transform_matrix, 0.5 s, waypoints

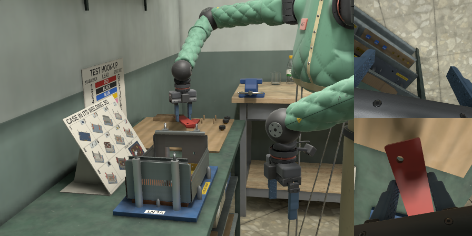R 559 -328 151, 0 -1 -100, -99 -12 0, 44. L 454 455 102, 0 0 -100, 0 100 0, 110. Base. Camera 871 1358 583, -16 -96 -24, -98 18 -4
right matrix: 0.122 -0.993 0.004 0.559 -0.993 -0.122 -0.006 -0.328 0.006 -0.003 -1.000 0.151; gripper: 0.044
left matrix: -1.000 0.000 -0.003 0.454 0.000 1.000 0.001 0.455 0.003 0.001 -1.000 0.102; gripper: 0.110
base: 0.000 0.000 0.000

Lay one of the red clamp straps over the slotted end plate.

right matrix: 0.435 -0.901 -0.004 0.625 -0.901 -0.435 0.002 -0.155 -0.004 0.002 -1.000 0.233; gripper: 0.034
left matrix: -1.000 0.000 -0.002 0.454 0.000 1.000 0.001 0.456 0.002 0.001 -1.000 0.102
